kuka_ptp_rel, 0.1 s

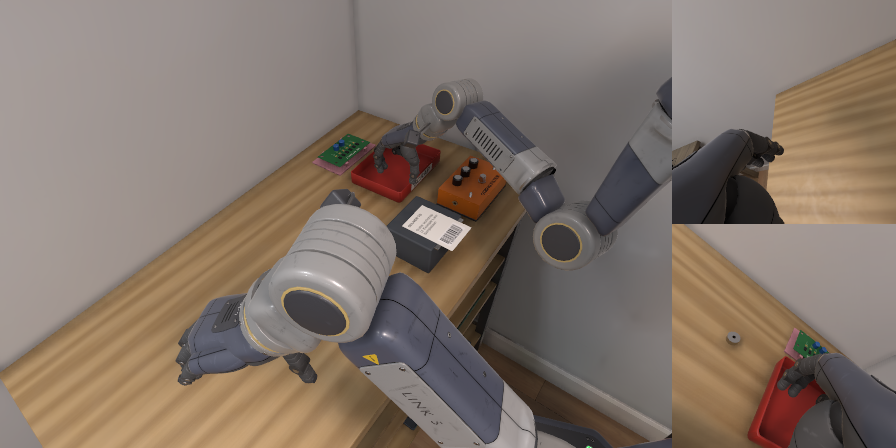R joints -4 23 44 90 -5 -72 -18, 502 -415 96, 0 0 -100, 91 -41 0, 65, tips 15 7 125, 24 86 125, 7 87 125, -10 40 65, -21 39 59. L joints -4 42 -3 99 -2 -104 6, 553 154 276, 0 0 -100, -100 0 0, 96, tips 15 12 123, 21 -106 124, 4 -106 125, -13 -107 122, -28 -104 102. Torso joints 698. Base. Camera 375 325 697, 26 -66 -71, -96 -28 -9

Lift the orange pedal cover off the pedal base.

R: PTP_REL {A1 1.07, A2 -2.40, A3 0.93, A4 2.93, A5 2.61, A6 -1.48, A7 -1.82}
R: GRIP(64.8)
